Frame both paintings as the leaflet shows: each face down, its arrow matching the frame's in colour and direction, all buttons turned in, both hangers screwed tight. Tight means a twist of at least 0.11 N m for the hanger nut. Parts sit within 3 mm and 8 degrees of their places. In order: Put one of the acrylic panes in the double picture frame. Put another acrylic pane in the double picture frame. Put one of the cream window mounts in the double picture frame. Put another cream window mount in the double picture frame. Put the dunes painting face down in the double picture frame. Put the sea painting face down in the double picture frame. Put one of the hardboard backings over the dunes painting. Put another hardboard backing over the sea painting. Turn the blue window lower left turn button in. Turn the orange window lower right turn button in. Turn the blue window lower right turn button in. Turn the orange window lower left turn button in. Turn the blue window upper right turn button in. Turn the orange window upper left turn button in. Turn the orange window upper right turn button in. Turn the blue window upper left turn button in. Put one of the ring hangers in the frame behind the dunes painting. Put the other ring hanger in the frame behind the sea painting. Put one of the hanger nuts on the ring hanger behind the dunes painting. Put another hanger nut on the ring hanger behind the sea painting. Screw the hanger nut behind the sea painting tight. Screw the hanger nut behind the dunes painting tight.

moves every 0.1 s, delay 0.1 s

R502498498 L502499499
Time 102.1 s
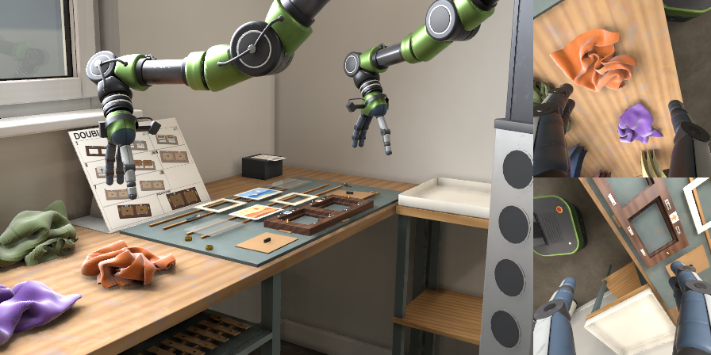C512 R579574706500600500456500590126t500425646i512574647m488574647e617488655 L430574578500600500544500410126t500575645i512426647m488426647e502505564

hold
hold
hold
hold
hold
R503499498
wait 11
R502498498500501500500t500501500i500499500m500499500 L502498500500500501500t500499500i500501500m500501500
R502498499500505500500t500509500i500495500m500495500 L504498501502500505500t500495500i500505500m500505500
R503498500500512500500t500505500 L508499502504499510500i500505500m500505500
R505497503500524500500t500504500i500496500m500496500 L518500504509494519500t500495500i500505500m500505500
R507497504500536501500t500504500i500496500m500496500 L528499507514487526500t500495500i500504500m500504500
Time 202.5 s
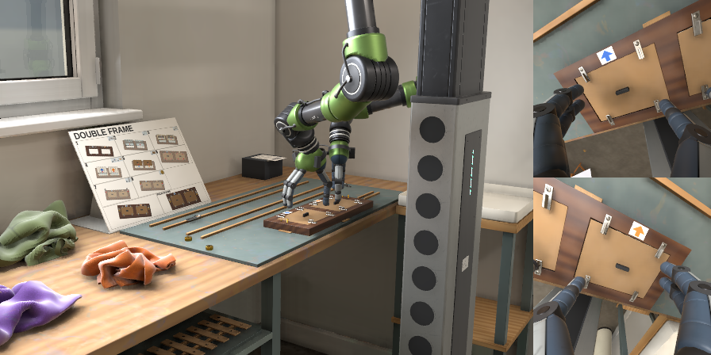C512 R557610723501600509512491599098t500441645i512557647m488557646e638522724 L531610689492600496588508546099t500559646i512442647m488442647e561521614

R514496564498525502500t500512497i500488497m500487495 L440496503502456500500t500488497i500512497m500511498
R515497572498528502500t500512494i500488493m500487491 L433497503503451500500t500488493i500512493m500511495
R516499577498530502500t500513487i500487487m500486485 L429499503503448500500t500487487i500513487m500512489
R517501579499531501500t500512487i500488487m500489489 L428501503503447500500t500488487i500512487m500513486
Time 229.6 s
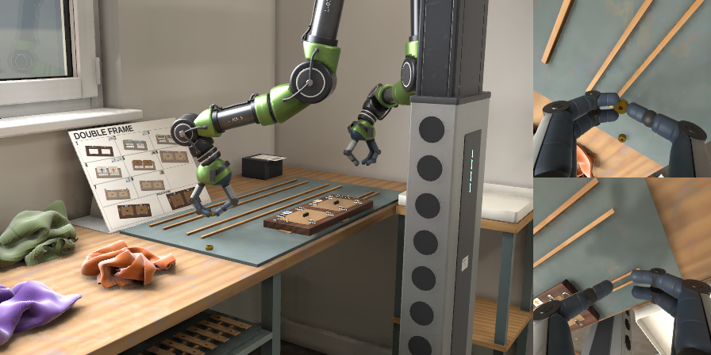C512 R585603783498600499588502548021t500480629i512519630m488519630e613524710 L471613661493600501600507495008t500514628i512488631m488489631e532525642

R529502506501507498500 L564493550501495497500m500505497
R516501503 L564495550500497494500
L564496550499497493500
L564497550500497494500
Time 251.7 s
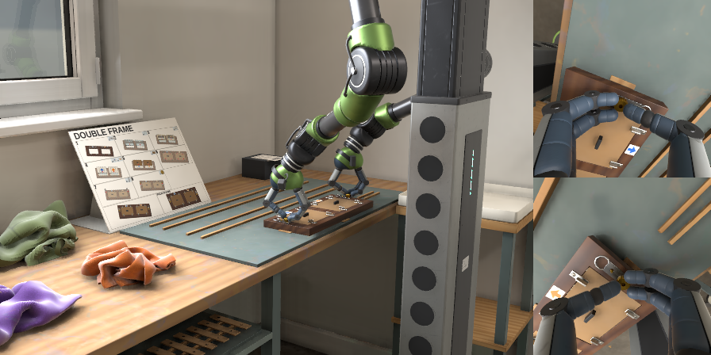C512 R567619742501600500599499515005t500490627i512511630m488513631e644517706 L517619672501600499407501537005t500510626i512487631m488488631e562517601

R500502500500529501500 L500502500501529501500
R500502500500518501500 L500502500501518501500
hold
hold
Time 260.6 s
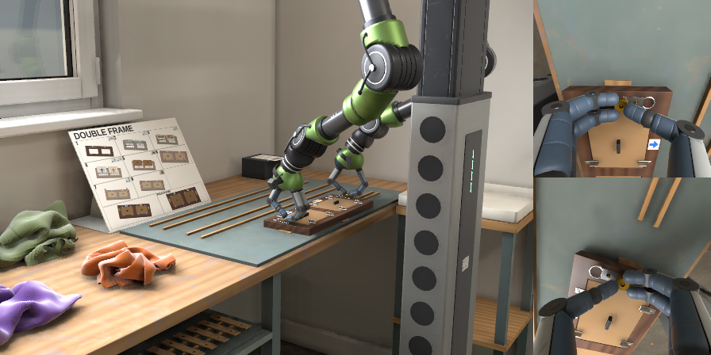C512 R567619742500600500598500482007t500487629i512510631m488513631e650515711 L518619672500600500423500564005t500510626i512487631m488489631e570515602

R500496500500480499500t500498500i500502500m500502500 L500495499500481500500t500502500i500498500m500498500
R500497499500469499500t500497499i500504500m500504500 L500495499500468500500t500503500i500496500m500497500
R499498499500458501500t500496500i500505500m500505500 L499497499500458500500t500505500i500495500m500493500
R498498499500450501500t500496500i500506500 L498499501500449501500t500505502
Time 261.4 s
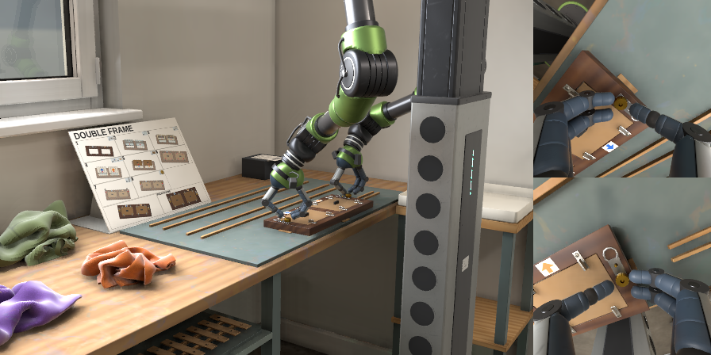C512 R567618742500600501576499565019t500481629i512517630m488518631e639518705 L517618672501600501402501481019t500518628i512482631m488482631e558518603

R501500500499422499500 L501500500499422500500t500501501
R501500500499421499500m500500499 L502500500498422499500
R501499501499421499500 L501499500499421499500
R501499501500421499500 L502500500499421499500
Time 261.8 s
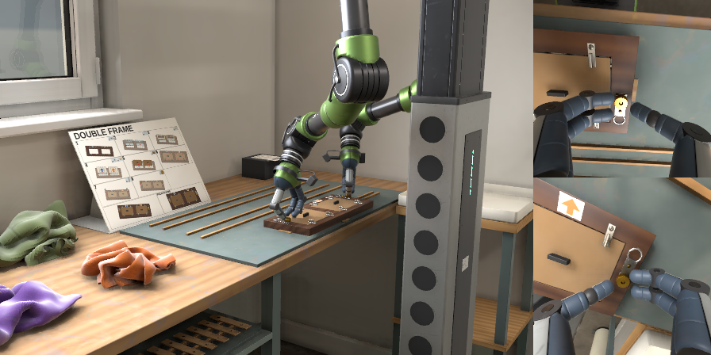C512 R567618742499600501501499600019t500481629i512518630m488518631e631522713 L517618672499600501449501414020t500519630i512482631m488482631e555522614

R501499501500421498500 L502500499499421499500
R502500500501421498500 L502500499500422498500
R502500500501422498500 L501499500500422498500
R501500500500422499500 L501499500500422499500
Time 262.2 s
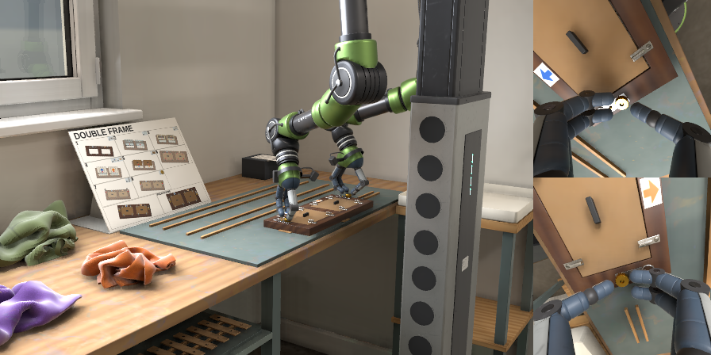C512 R567618742499600500424499565019t500481629i512518630m488518630e626524721 L518618672499600501533501406020t500519630i512482631m488482631e556524623

R501499500500422499500 L501499500500422499500
R501499500500422499500 L501500500500422499500
R501499500501422499500 L501499500500422499500
R501499500501422499500 L501499500500422499500
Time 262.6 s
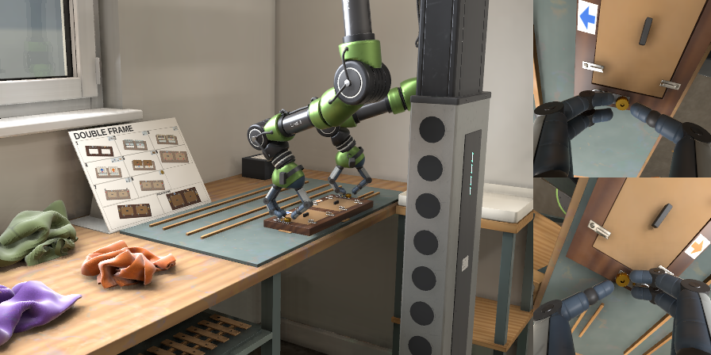C512 R567618742499600500401499485019t500481629i512518630m488518630e626524725 L518618672499600500593501464020t500519630i512482631m488482631e559524626

R501499500501422499500 L501499500500422500500
R500500500501422500500 L502500500500422500500
R500500500500421500500 L501499500501421500500
R501500500500421500500 L501499500501421500500
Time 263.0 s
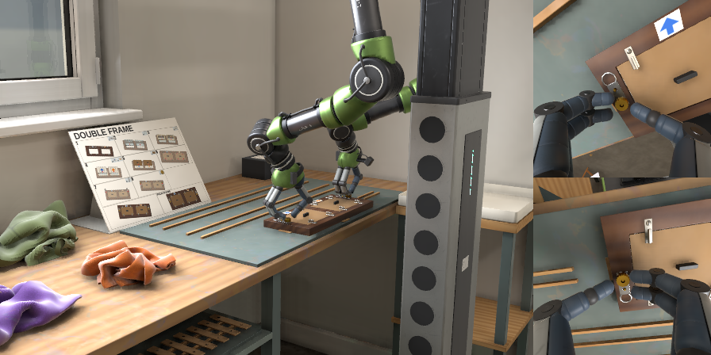C512 R567618743500600500447500415019t500481629i512518630m488518630e633523728 L518618672499600499588501547020t500519630i512482631m488482631e567523625

R500499500500422500500 L500499500501421500500
R501499500501423501500 L500500500501423501500
R500499500501432501500 L500500499501432501500
R500499499501444502500 L500499499501444501500
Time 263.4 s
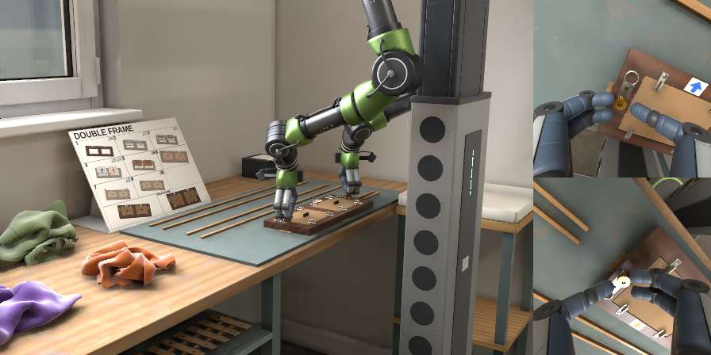C512 R567618743501600499530499405019t500481629i512518630m488518630e645519731 L518618673501600499521501598020t500519630i512482631m488482631e578519622

R499499499500463502500 L499499499501463501500
R499499499500480502500
hold
hold
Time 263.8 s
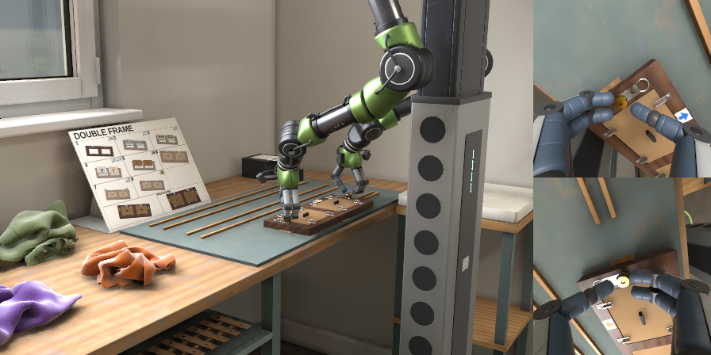C512 R567618742500600500566500425019t500481629i512518630m488518630e651516728 L518618672501600500481500598020t500519630i512482631m488482631e581516615

L500500500500499501500
hold
R501500500500500500500
L500500500
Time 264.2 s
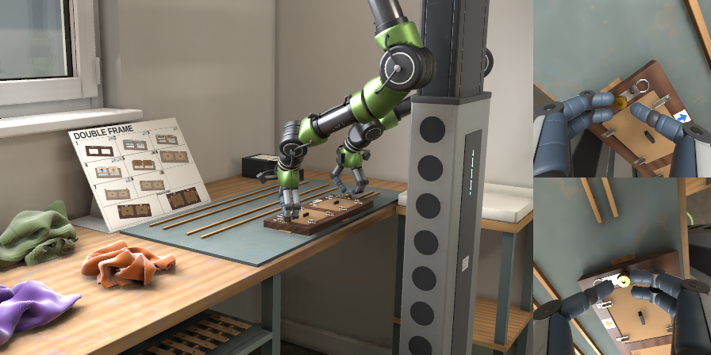C512 R567618743500600500566500425019t500481629i512518630m488518630e652516728 L518618672500600500479500598020t500519630i512482631m488482631e581516615

R500500500
Rt500502500i500498500m500498500 Lt500497500i500503500m500503500
R500503500t500505500i500495500m500495500 L500503500t500495500i500505500m500505500
R500505500 L500505499t500495500i500505500m500505500
R500506500t500505500i500495500m500495500 L500506499t500495500i500505500m500505500
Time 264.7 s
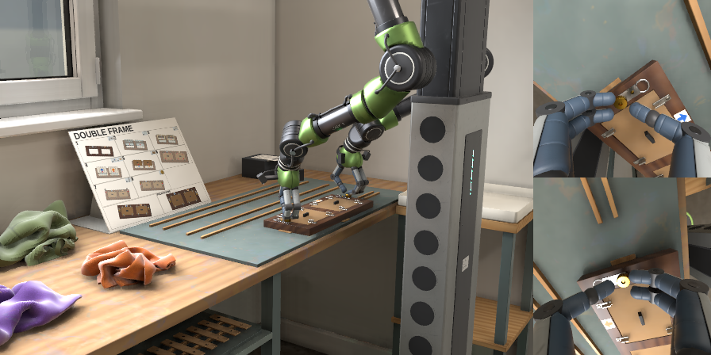C512 R567618743500600500566500425016t500483629i512516631m488516630e652516727 L518618672500600500479500598015t500517630i512484631m488484631e581516614

Rt500505500i500495500m500495500 Lt500495500i500505500m500505500
Rt500501500i500495500m500500501 Lt500499500i500505500m500505500
R500502499500501499500t500501499i500499499m500499499 L501502500500502500500t500499499i500501499m500502499
R500502500500510499500t500507496i500495497m500494497 L501503500500510500500t500493495i500505496m500506496
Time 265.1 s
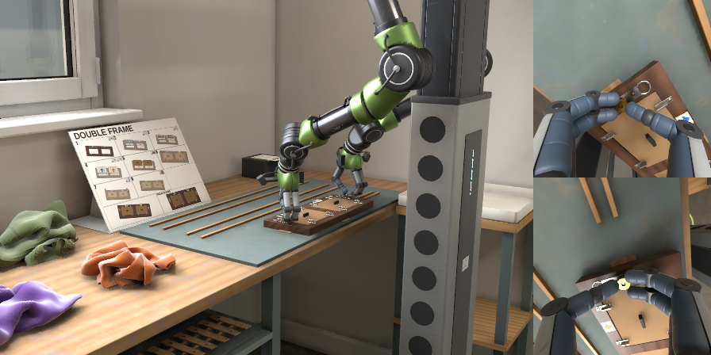C512 R567619743500600500567501425007t500487630i512511631m488513631e651516727 L518619672499600500479500598008t500513630i512488632m488487632e581516615

R500503500499522500500t500505497i500498498m500496498 L501503500500522499500t500487492i500509494m500509494
R500502500499541500500t500503499i500499499m500497499 L501503500499541499500t500486490i500512493m500511493
R500502500500558500500 L501503500499558499500t500488492
R500502500500570500500t500501501m500496498 L501502500500570500500t500488493
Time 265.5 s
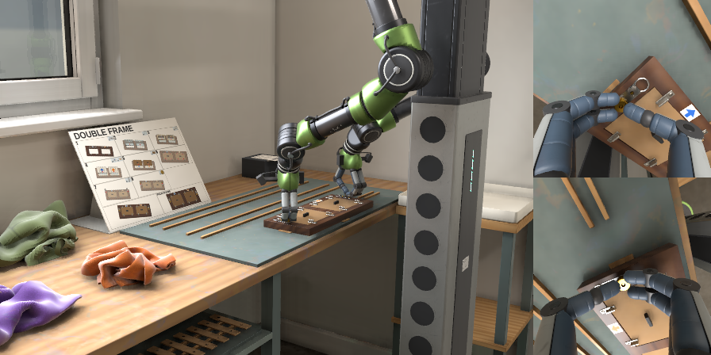C512 R567619743500600500551500414005t500489627i512511630m488513631e649517729 L518619672499600500499500600005t500510627i512488631m488488631e580517618

R500502500501576499500 L501502500500576499500
R500502499500578499500 L501502499500578499500
R500502499500579499500 L501502499500579498500
R500502499500579499500 L501502499500579498500
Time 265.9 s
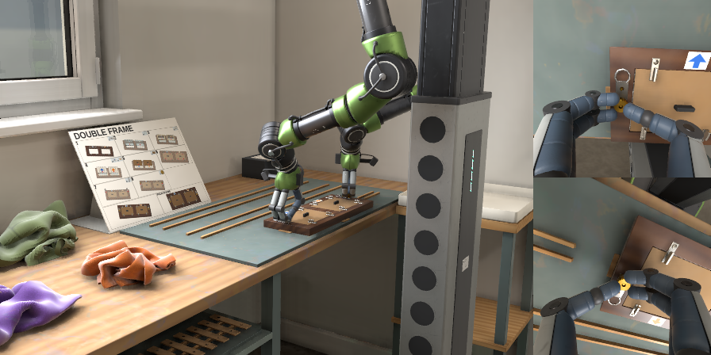C512 R568619743499600500475499403006t500489628i512511630m488514631e639521730 L518619672498600500570501571005t500510627i512488631m488488631e572521624

R500502500500579498500 L500502499499579498500
R499502500500579498500 L500502499499579499500
R499502500499579499500 L500502499499579499500
R499502500499579499500 L500502499499579499500
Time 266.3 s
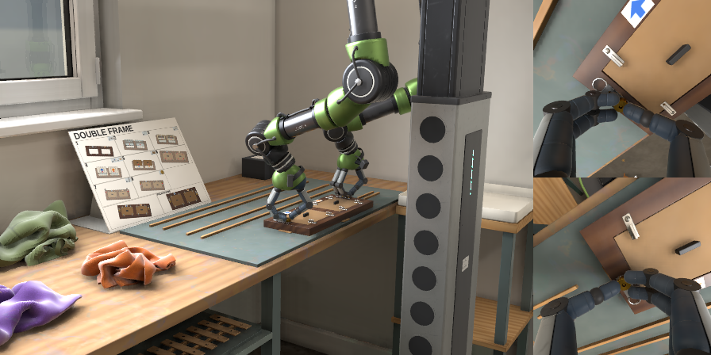C512 R568620742499600500410499456006t500489628i512511630m488514631e629524727 L518619672499600500600501493005t500510627i512488631m488488631e562524626

R500502500499579499500 L500502499499579499500
R499502501499579499500 L499502499499579500500
R500502501499580499500t500500502i500498499m500495497 L499502500499579500500
R500502501500580499500 L499502500499579500500
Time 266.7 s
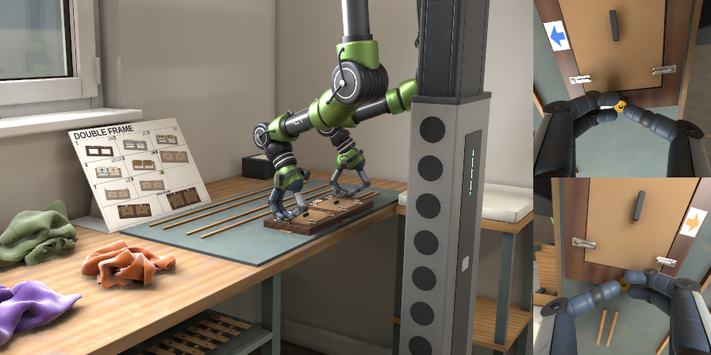C512 R568620742499600500408499539006t500489628i512511630m488514631e624525723 L518619672500600501560501420005t500510627i512488631m488488631e556524626

R500502501500580500500 L499502500499580500500
R500502501499580500500 L499502500499580500500
R500502501499580500500 L499502500499580501500
R501502501499580500500 L499502501499579501500
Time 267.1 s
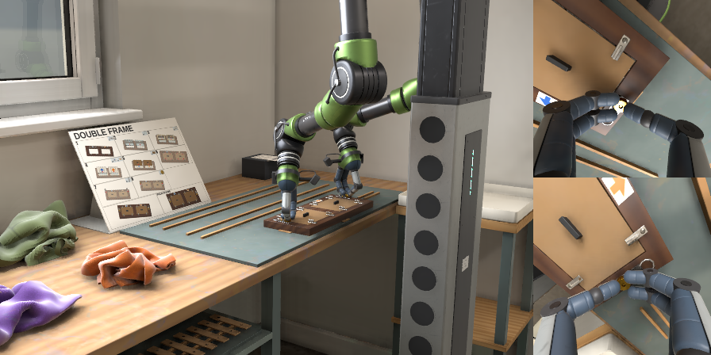C512 R567619742500600501460499592006t500489628i512511630m488514631e627524718 L518619671500600501489501401005t500510627i512488631m488488631e555524620

R501502501500579500500 L499502501499579501500
R501502501500579500500 L500502501499580501500
R501502501500579501500 L500502501500580501500
R501502501500574501500 L500502501500574501500
